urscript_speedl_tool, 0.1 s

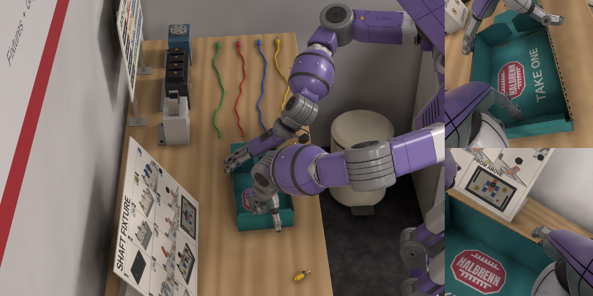R 23 1456 1440, -2 99 -11, -100 -3 -4, 96, tips 17 -37 105, 27 143 97, 5 144 110, -17 145 97. L 34 1447 1259, 15 94 -30, 44 -34 -83, 45, tips 15 -4 123, 26 -89 125, 5 -39 60, -10 -38 58. Base. Camera 1498, -4 68 73, 100 6 0

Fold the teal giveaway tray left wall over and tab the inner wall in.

speedl(in_tool([0.000, 0.000, 0.000, 0.00, 0.00, 0.00]), a=5) # right
rq_move(0) # right
set_thumb([0.000, 0.000, 0.000]) # right
set_index([0.000, 0.000, 0.000]) # right
set_middle([0.000, 0.000, 0.000]) # right
set_ring([0.000, 0.000, 0.000]) # right
speedl(in_tool([0.001, -0.002, 0.013, 0.00, 0.00, 0.00]), a=5) # left
rq_move(146) # left
set_thumb([0.000, 0.000, 0.000]) # left
set_index([0.000, 0.000, 0.000]) # left
set_middle([0.000, 0.000, 0.000]) # left
set_ring([0.000, 0.000, 0.000]) # left
set_base([0.000, 0.000, 0.00])
